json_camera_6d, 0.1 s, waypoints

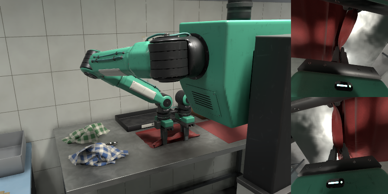R 201 207 1261, 5 97 23, -42 -19 89, 17. L 92 221 1222, 4 97 24, 42 21 -88, 5. Base. Camera 567, -3 -96 -27
{"right": {"position": [0.201, 0.207, 1.261], "rotation": [-0.908, 0.138, -0.395, -0.416, -0.192, 0.889], "gripper": 0.017}, "left": {"position": [0.092, 0.221, 1.222], "rotation": [0.907, -0.135, 0.398, 0.419, 0.206, -0.885], "gripper": 0.005}, "base": [0.000, 0.000, 0.000]}

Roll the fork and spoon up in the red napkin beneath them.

{"right": {"position": [0.201, 0.198, 1.260], "rotation": [-0.911, 0.140, -0.388, -0.403, -0.108, 0.909], "gripper": 0.014}, "left": {"position": [0.092, 0.213, 1.215], "rotation": [0.911, -0.133, 0.390, 0.405, 0.111, -0.908], "gripper": 0.004}, "base": [0.000, 0.000, 0.000]}
